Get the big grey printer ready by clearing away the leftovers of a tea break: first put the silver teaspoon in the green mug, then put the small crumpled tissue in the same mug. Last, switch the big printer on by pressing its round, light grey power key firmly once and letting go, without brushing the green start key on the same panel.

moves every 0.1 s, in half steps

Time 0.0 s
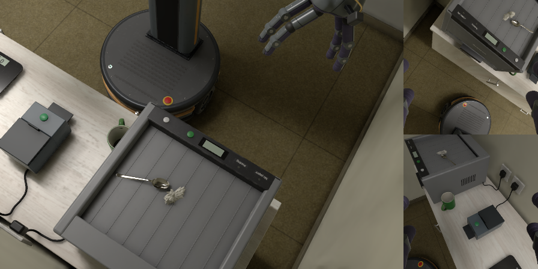C567 R388685422539561431414497449151t522413676i522587676m478587676r478413676e335720537 L564693382470589465405467499151t522588676i522412676m478412676r478588676e604690494

hold
hold
hold
hold
R500500500
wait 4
L497500499500502500500t500499500i500501500m500501500r500499500
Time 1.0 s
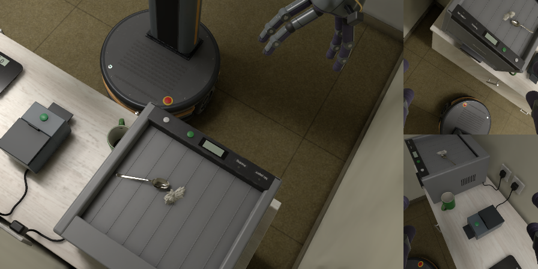C567 R388685422539561431414497449151t522413676i522587676m478587676r478413676e335720537 L564693382470589465405468499151t522588676i522412676m478412676r478588676e604690494

L487506493497508499500t500491500i500509500m500509500r500491500
L474516487493518499500t500488500i500512500m500512500r500488500
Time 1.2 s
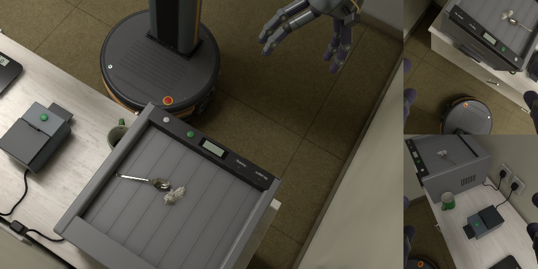C567 R388685422539561431414497449151t522413676i522587676m478587676r478413676e335720537 L562694381469588465405468504144t522581676i522419676m478419676r478581676e604690493

L463522479489526497500t500489500i500511500m500511500r500489500
L457526476487532498500t500493500i500511500m500511500r500489500
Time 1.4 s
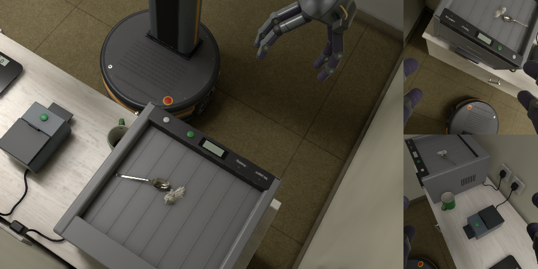C567 R388685422539561431414497449151t522413676i522587676m478587676r478413676e335720537 L558697379466587465406469515129t522574676i522426676m478426676r478574676e604691492

L454528475487534498500t500495500i500511500m500511500r500489500
L454530475486534496500t500495500i500511500m500511500r500489500
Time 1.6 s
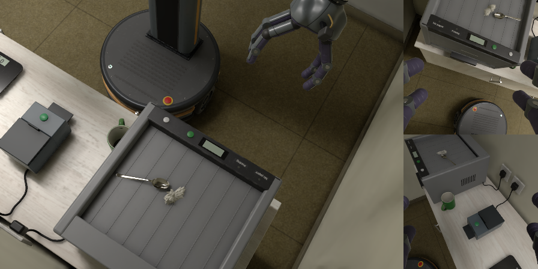C567 R388685422539561431414497449151t522413676i522587676m478587676r478413676e335720537 L553700376462586465409472529119t522571676i522433676m478433676r478567676e604692490

L453530473486534496500t500494500i500511500m500511500r500489500
L452528474487534498500t500493500i500511500m500511500r500489500
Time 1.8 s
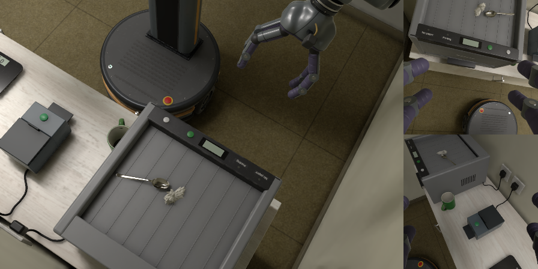C567 R388685422539561431414497449151t522413676i522587676m478587676r478413676e335720537 L547703373459585466413475543108t522567676i522440676m478440676r478560676e604693487

L452528474488532495500t500492500i500511500m500511500r500489500e495508466
L451530472488532495500t500491500i500512500m500512500r500488500e495508462
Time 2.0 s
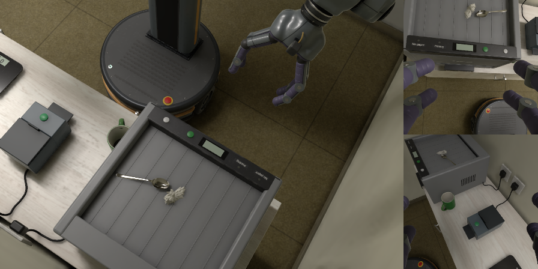C567 R388685422539561431414497449151t522413676i522587676m478587676r478413676e335720537 L542707370457584468419479554096t522562676i522447676m478447676r478553676e603693483

L450530470490534494500t500491499i500512496m500512496r500488496
L450530470489534492500t500491499i500512490m500512490r500488490
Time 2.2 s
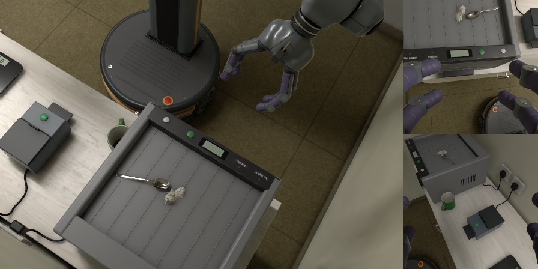C567 R388685422539561431414497449151t522413676i522587676m478587676r478413676e335720537 L536710366455584471426483565081t522555676i522455674m478455674r478545674e603694479

L447532470489534492500t500491500i500513482m500513482r500487482
L445532471491534491500t500490497i500511484m500511484r500489484
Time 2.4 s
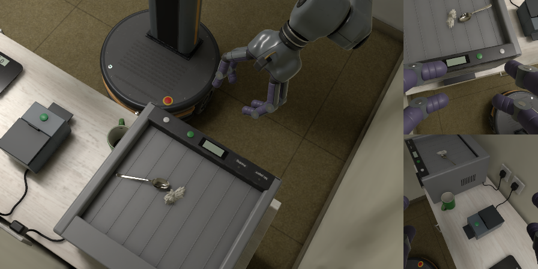C567 R388685422539561431414497449151t522413676i522587676m478587676r478413676e335720537 L530714363454585474435488575066t522550676i522465662m478465662r478535662e601693473

L444532469491532491500t500488490i500510491m500510491r500490491
L443534467492532489500t500488485i500510497m500510497r500490497
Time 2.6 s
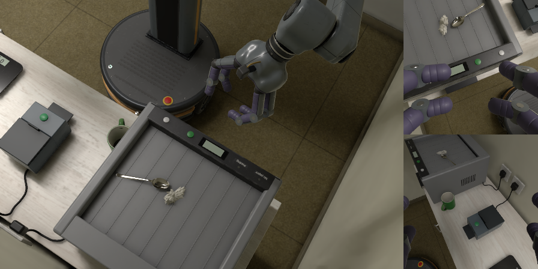C567 R388685422539561431414497449151t522413676i522587676m478587676r478413676e335720537 L524717360454586477445492583051t522541669i522470657m478470657r478530657e600693467

L442534468492532486500t500488484i500506499m500506499r500494499
L439536467492532486500t500490490i500506499m500506499r500494499
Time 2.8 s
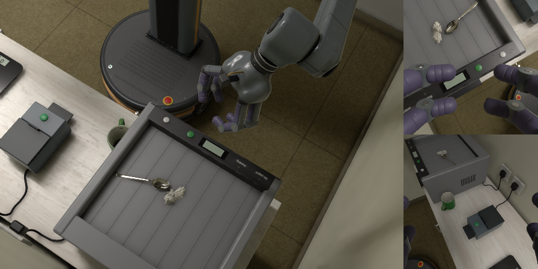C567 R388685422539561431414497449151t522413676i522587676m478587676r478413676e335720537 L518721356456588481456497590039t522533658i522475656m478475656r478525656e597692460

L436536466492532486500t500492496i500505500m500505500r500495500
L435536465493532483500t500494499
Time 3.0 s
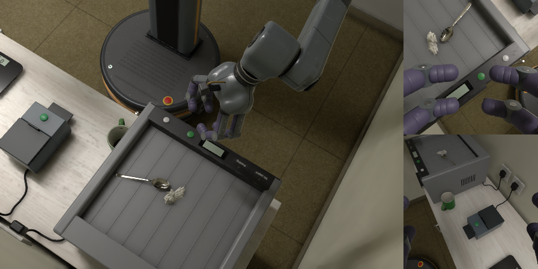C567 R388685422539561431414497449151t522413676i522587676m478587676r478413676e335720537 L511726352459590484468502595031t522528656i522478656m478478656r478522656e593692453

L434538463493530483500t500495500
L432538462494530481500
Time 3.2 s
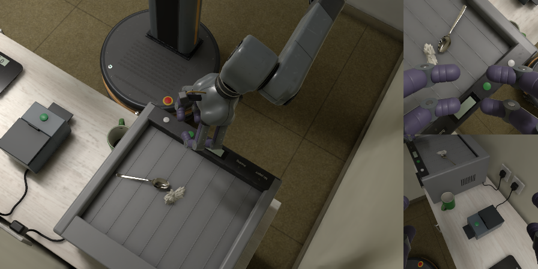C567 R388685422539561431414497449151t522413676i522587676m478587676r478413676e335720537 L503730348463592487479505598027t522525656i522479656m478479656r478521656e588692444

L430538463495528478500t500496499i500505498m500505498r500495498
L427538462495526478500t500497500i500501500m500501500r500499500
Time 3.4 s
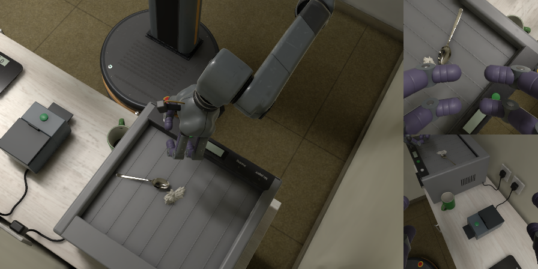C567 R388685422539561431414497449151t522413676i522587676m478587676r478413676e335720537 L496734344470595489491508599022t522523655i522481655m478481655r478519655e581692436

Re500502500 L427540462494526476500t500497499i500504498m500504498r500496498e426498431
L427542462495524473500t500499501i500498501m500498501r500502501e418494433
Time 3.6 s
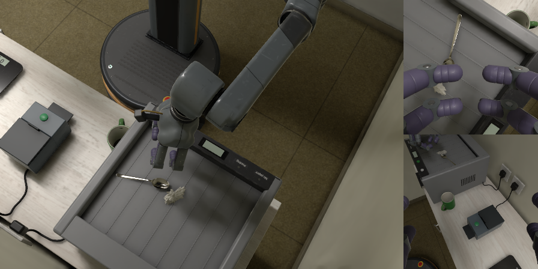C567 R388685422539561431414497449151t522413676i522587676m478587676r478413676e335720537 L488739340478597491502510599020t522521655i522482655m478482655r478518655e573692428

L426540461495522473500e412492439
L428540464496522472500e405494443
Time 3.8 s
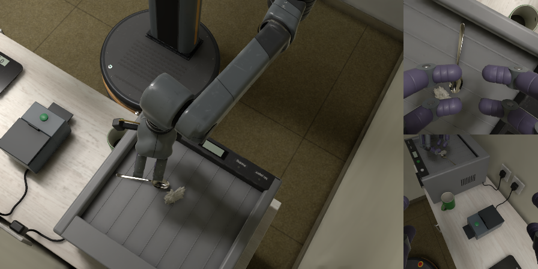C567 R388685422539561431414497449151t522413676i522587676m478587676r478413676e335720537 L480744335487599491512510599022t522521656i522480656m478480656r478520656e563692420

L439534467496518475500e413500454
L453526476496512480500e431498469
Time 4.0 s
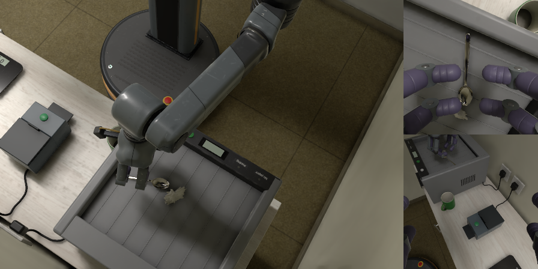C567 R388685422539561431414497449151t522413676i522587676m478587676r478413676e335720537 L474748332495599491519510598022t522521656i522480656m478480656r478520656e552691415

L475514488497506490500
hold
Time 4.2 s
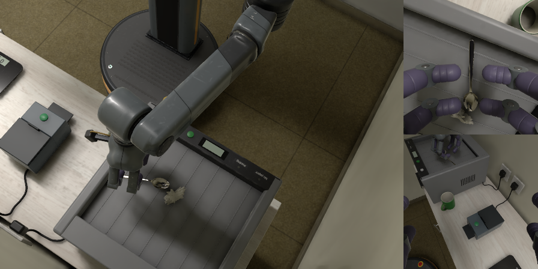C567 R388685422539561431414497449151t522413676i522587676m478587676r478413676e335720537 L472749331498600491521510597022t522521656i522480656m478480656r478520656e547691413

hold
hold
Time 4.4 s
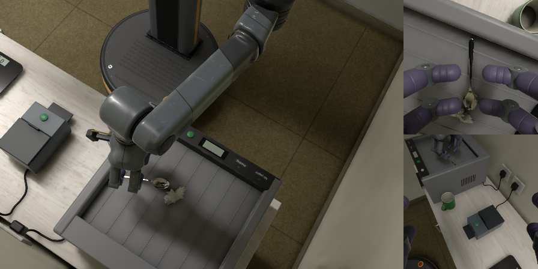C567 R388685422539561431414497449151t522413676i522587676m478587676r478413676e335720537 L473749331498599490521510597022t522521656i522480656m478480656r478520656e548691413

L498518496
L497538495
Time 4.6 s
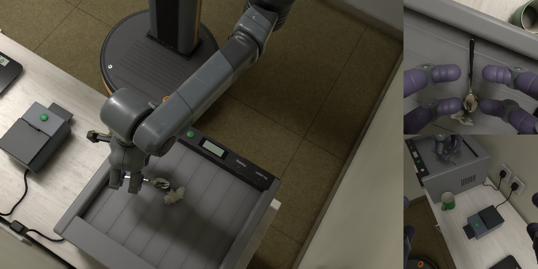C567 R388685422539561431414497449151t522413676i522587676m478587676r478413676e335720537 L472751331498599490521510597022t522521656i522480656m478480656r478520656e548692413

L497554495
L499560494500498500500
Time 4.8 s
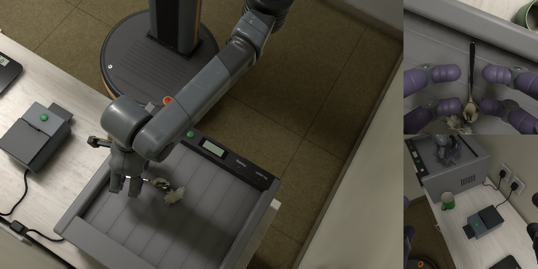C567 R388685422539561431414497449151t522413676i522587676m478587676r478413676e335720537 L472758330498600490521510597022t522521656i522480656m478480656r478520656e547693413

L500552496
L500538500
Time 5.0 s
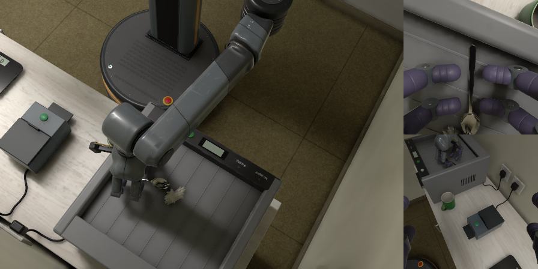C567 R388685422539561431414497449151t522413676i522587676m478587676r478413676e335720537 L472763329498600490520510597022t522521656i522480656m478480656r478520656e546695412

L498526501
L501518502
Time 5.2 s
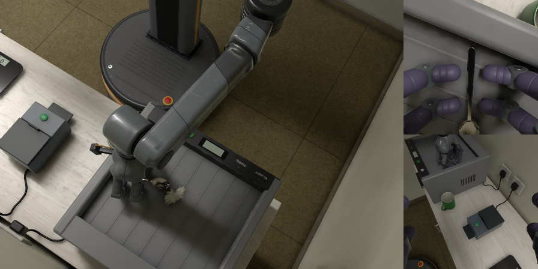C567 R388685422539561431414497449151t522413676i522587676m478587676r478413676e335720537 L472766330498600490520510597022t522521656i522480656m478480656r478520656e546696412

L500510500
hold
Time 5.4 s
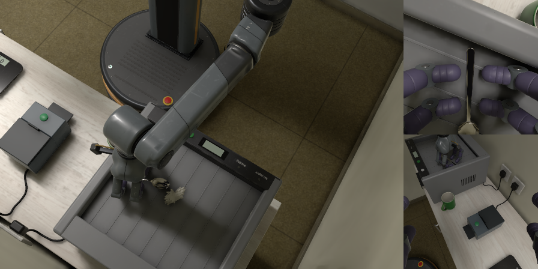C567 R388685422539561431414497449151t522413676i522587676m478587676r478413676e335720537 L472766330498599490520510597021t522520656i522480656m478480656r478520655e546697413

hold
hold
L502508499t500495501i500505500m500505500r500496501
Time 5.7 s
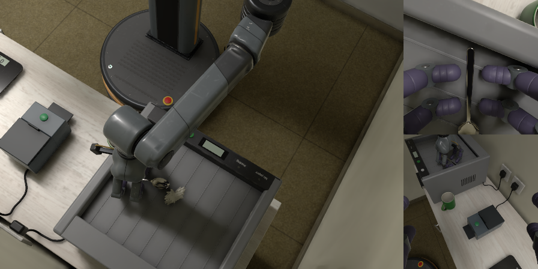C567 R388685422539561431414497449151t522413676i522587676m478587676r478413676e335720537 L472766330498600490520510597021t522520655i522480656m478480656r478520655e546697412

hold
Li500505500m500505500r500496501
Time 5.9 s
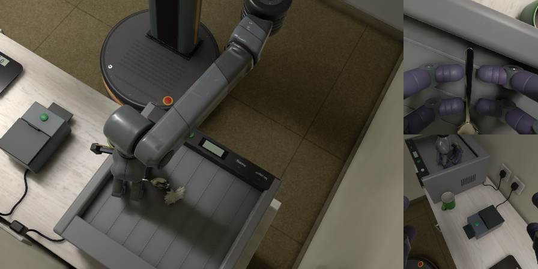C567 R388685422539561431414497449151t522413676i522587676m478587676r478413676e335720537 L472766330498600490520510597012t522515655i522484656m478484656r478516655e547697413

L501504497t500497501i500505500m500505500r500496501
Li500505500m500505500r500496501
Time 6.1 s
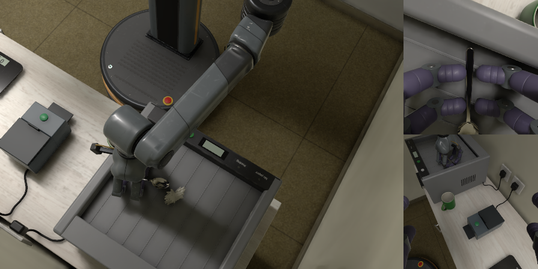C567 R388685422539561431414497449151t522413676i522587676m478587676r478413676e335720537 L472766330498600490520510597008t522514656i522486656m478486656r478514656e547697413

Lt500497501i500505500m500505500r500496501
Lt500497501i500505500m500505500r500496501
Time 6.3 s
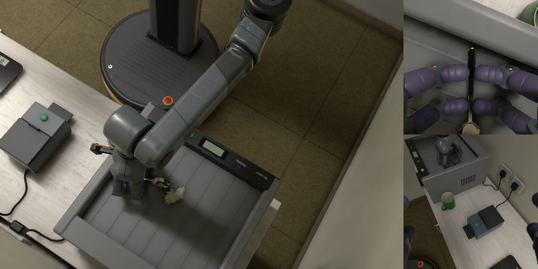C567 R388685422539561431414497449151t522413676i522587676m478587676r478413676e335720537 L472766330498600490520510597003t522512656i522489656m478489657r478512656e547697413

Lt500496500i500505499m500501499r500501500
Lt500500499i500502498m500502498r500499499
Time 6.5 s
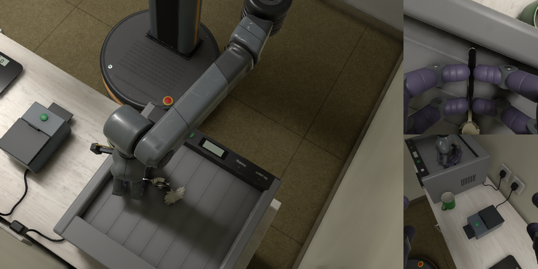C567 R388685422539561431414497449151t522413676i522587676m478587676r478413676e335720537 L472766330498599490520510597003t522511656i522489657m478489657r478512656e547697413

L501504497t500498497i500506496m500506496r500495497
L501498497t500496496i500509494m500509495r500491495
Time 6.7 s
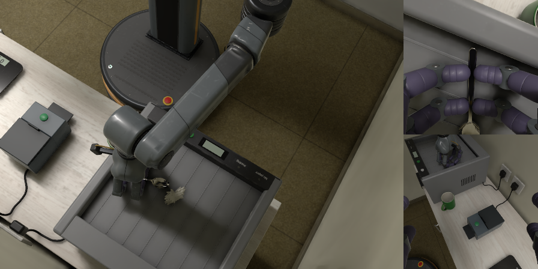C567 R388685422539561431414497449151t522413676i522587676m478587676r478413676e335720537 L472766330498600490520510597003t522512655i522490656m478490656r478511655e546697413

L502490499t500494497i500510494m500509495r500491496
L500482500
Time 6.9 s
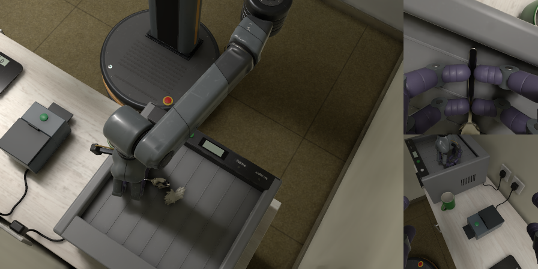C567 R388685422539561431414497449151t522413676i522587676m478587676r478413676e335720537 L472765329498600490520510597003t522512655i522490656m478490655r478510655e547696413

L499474503
L498458505497496504500
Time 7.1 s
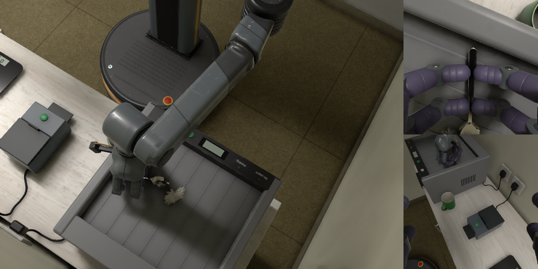C567 R388685422539561431414497449151t522413676i522587676m478587676r478413676e335720537 L472762330497599490520510597003t522512656i522490656m478490655r478510655e547696413

L499444510498492508500
L498438517497484515500
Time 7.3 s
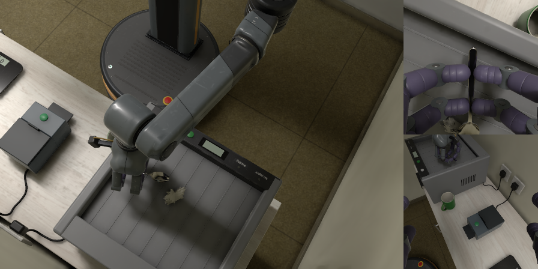C567 R388685422539561431414497449151t522413676i522587676m478587676r478413676e335720537 L471755331494599488515512598003t522512656i522490656m478490655r478510655e549694413

L496440523495478521500
L495448523495476521500
